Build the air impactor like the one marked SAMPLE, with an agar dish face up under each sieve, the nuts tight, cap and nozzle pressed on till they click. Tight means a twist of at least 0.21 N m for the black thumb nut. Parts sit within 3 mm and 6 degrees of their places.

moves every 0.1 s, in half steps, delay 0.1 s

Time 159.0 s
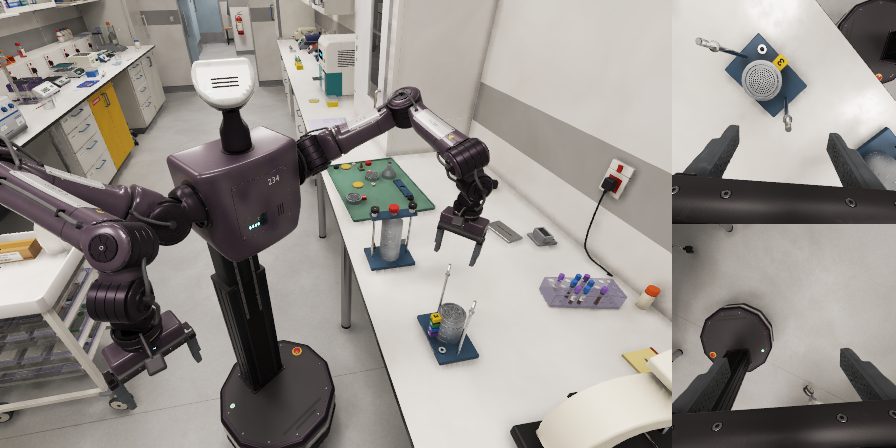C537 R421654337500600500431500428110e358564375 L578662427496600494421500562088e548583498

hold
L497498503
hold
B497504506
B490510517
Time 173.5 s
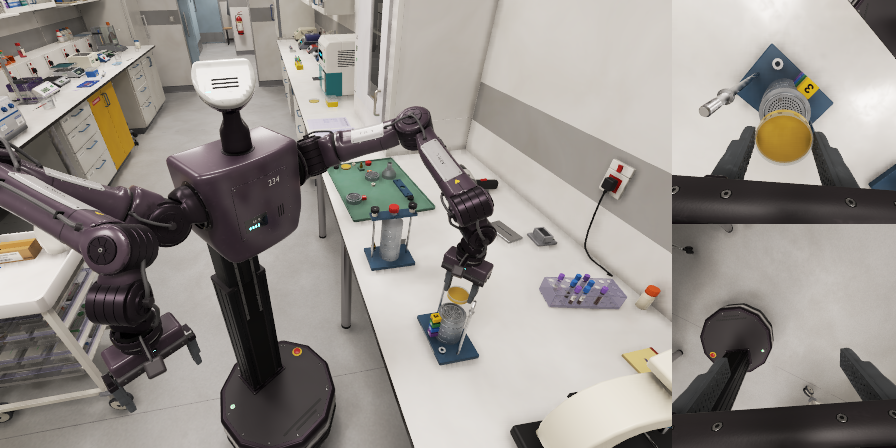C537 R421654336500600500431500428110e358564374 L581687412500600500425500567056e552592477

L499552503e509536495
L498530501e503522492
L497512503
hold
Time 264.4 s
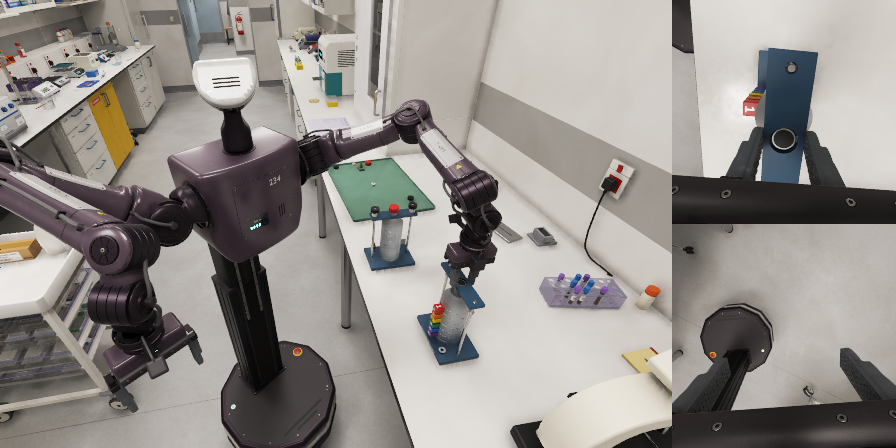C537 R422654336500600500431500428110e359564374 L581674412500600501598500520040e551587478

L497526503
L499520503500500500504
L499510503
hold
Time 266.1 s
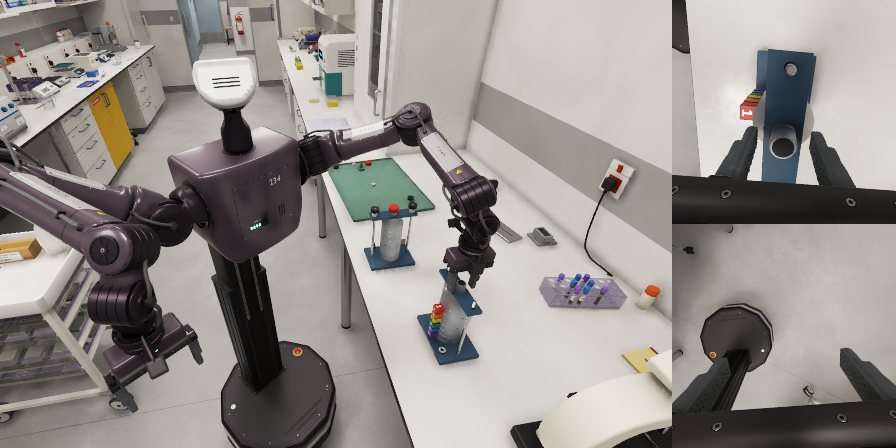C537 R422654336500600500431500428110e359564374 L581674412500600501598500519052e551588478

L494442530e490472525
L493454548e492476541
L491470561e495484553
L492486559e494488547
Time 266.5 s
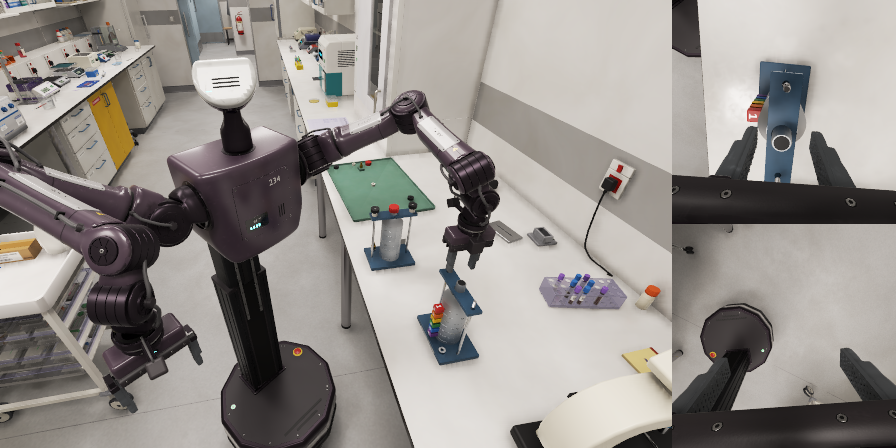C537 R422654336500600501431500428110e359564374 L579662421500600500598500519052e549581489

L494494541e494490528
L495498521e495492510
L498500507
hold
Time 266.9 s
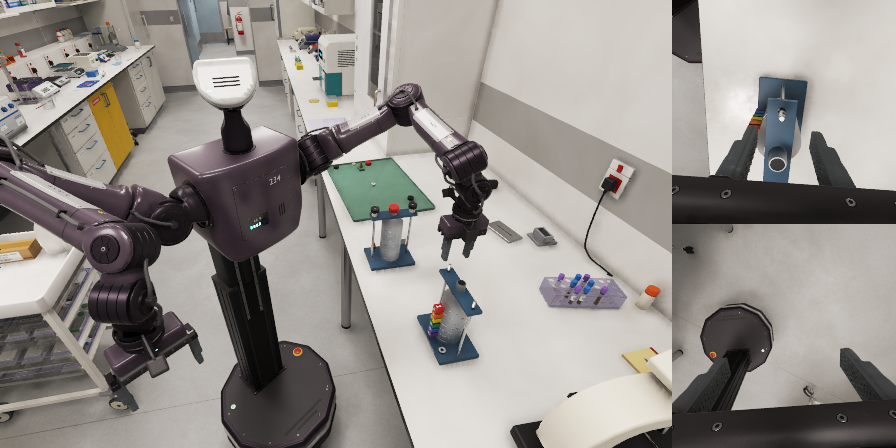C537 R422654336500600500431500428110e359564373 L579662427500600500598500519052e548580493

hold
hold
hold
hold
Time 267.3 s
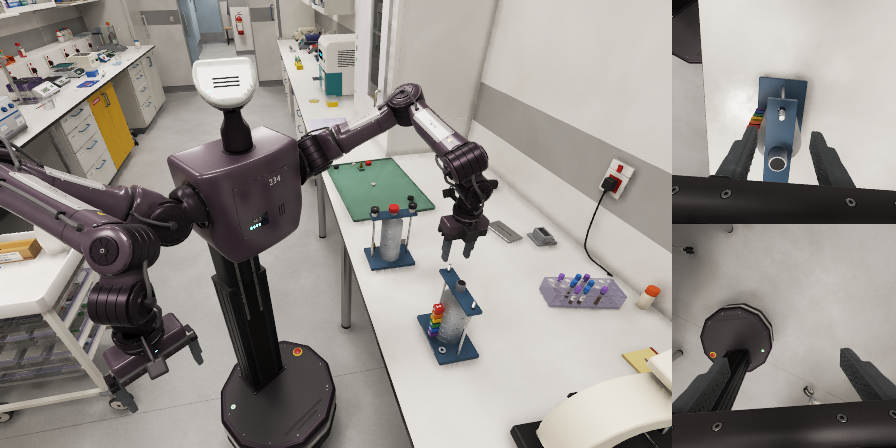C537 R422654336500600500431500428110e359564374 L579662427500600501598500519052e548580493

L498498505
hold
hold
L499500503
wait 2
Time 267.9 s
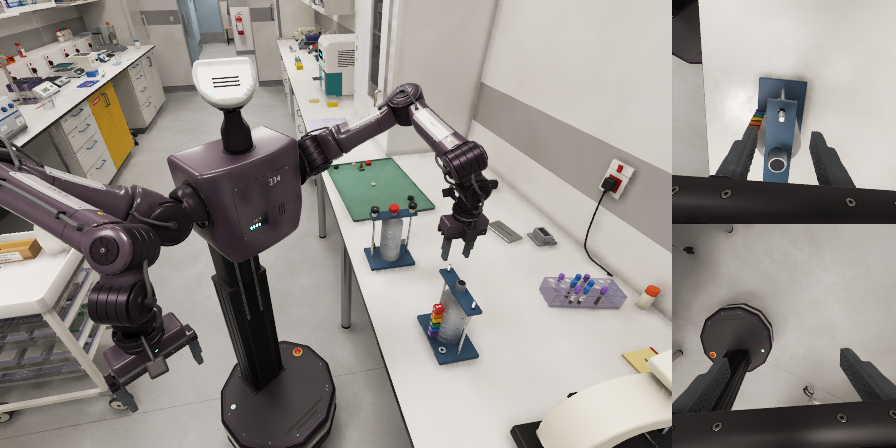C537 R422654336500600500431500428110e359564374 L579662427500600501598500519052e548580494

B496504506
B490511518
B482519531
B475526542
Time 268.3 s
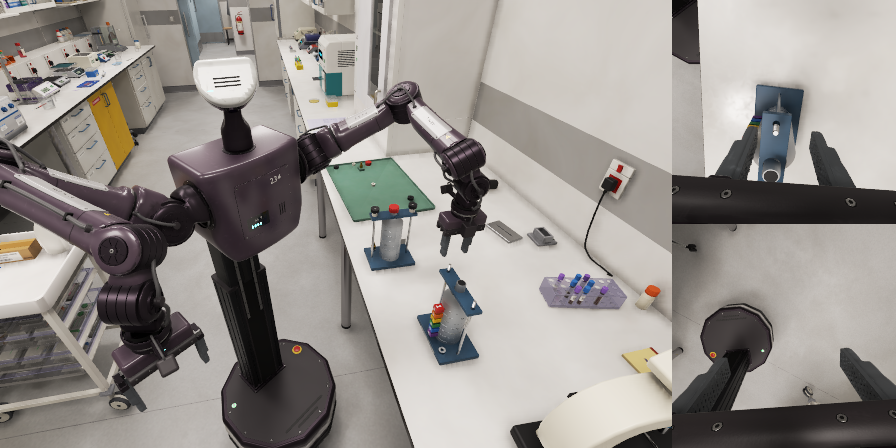C537 R428655340500600501434501425110e363564376 L580662439500600501597500524052e546580506

B468532552
B463536560
B459540568
B456543572
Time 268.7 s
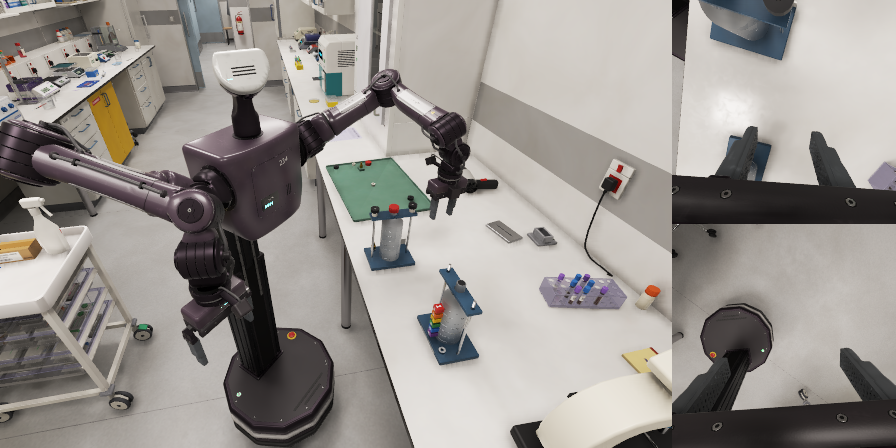C537 R449654366500600500449500414110e378564388 L580662491500600500591500542052e534580549

B454544574
B454544575
B455543574
B457541569
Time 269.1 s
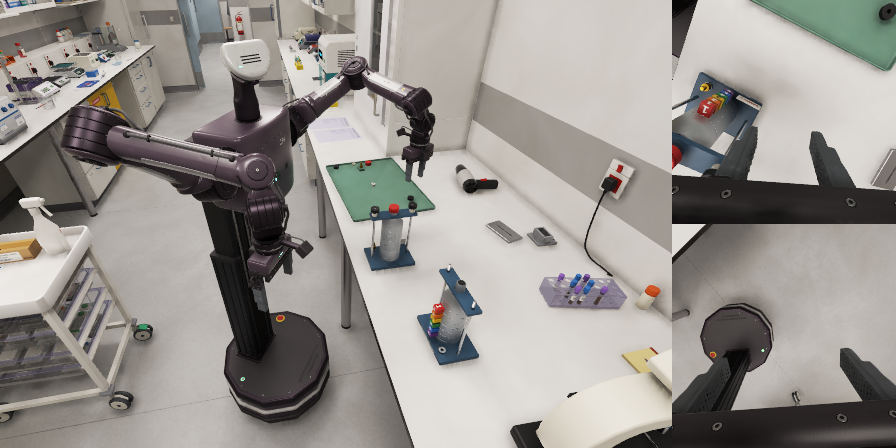C537 R467654401499600500470500405110e393564406 L567662552500600500579500561052e509580598

B461537563
B467532555
B473527546
B480521535
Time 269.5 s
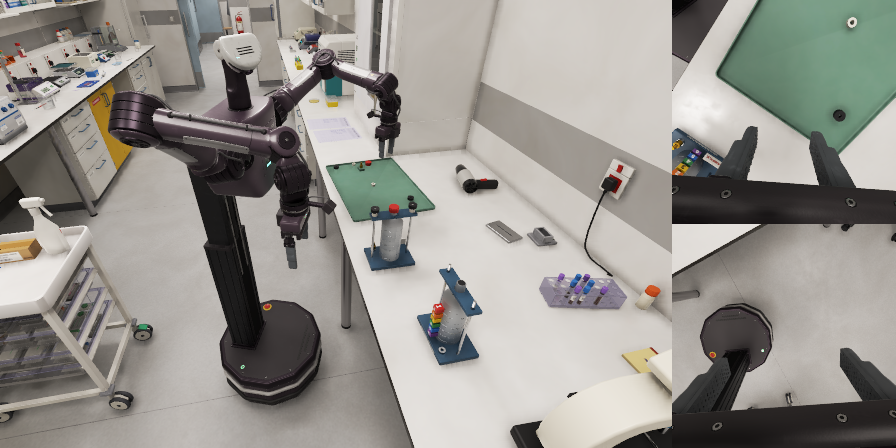C537 R475654427500600500485500401110e401564418 L549662592500600500569500573052e488580624

B487514523
B494506510
hold
hold
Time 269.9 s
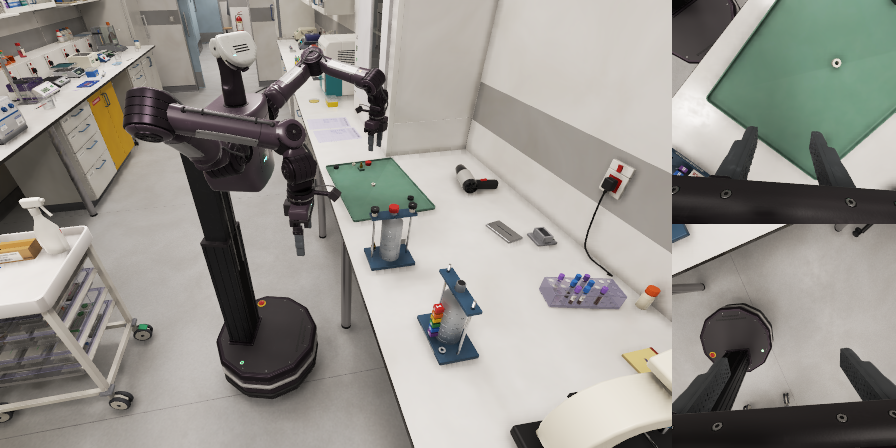C537 R477654436500600500491500400110e404564425 L541662606500600500564500577052e476580637

hold
hold
hold
hold
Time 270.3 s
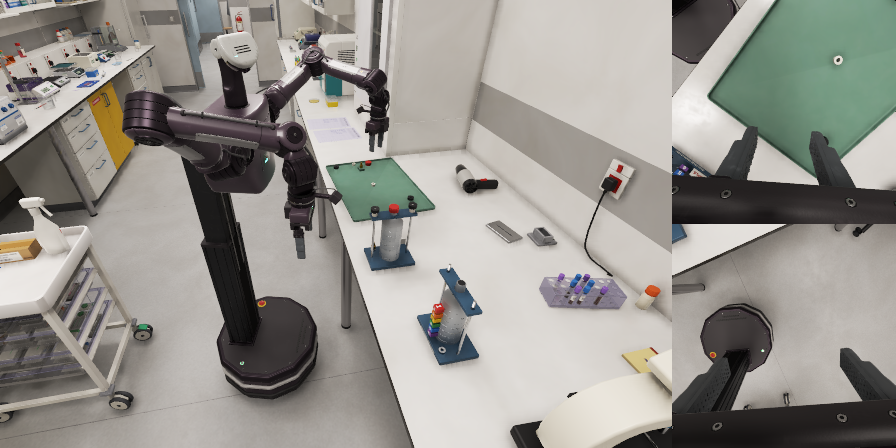C537 R477654435500600500491500400110e404564425 L542662604500600501564500577052e476580637

hold
hold
hold
L498506505
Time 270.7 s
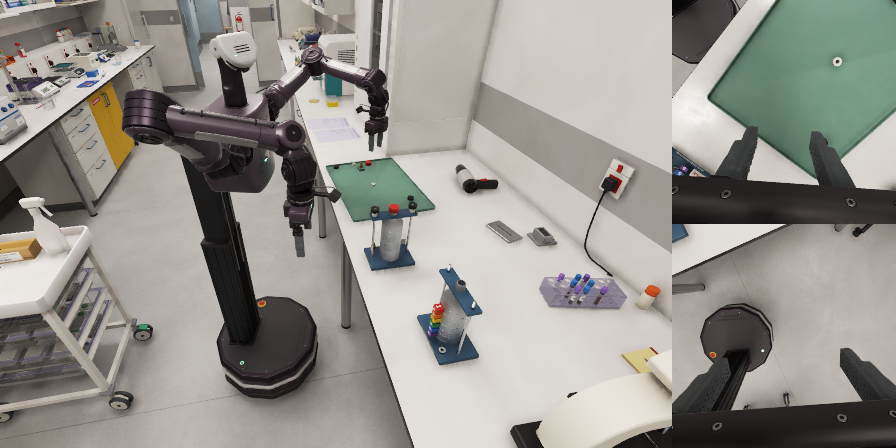C537 R477654435500600500491500400110e404564425 L542662605500600500564500577052e476580637

L497516514
L499534526
L503548535500500500484
L505564547
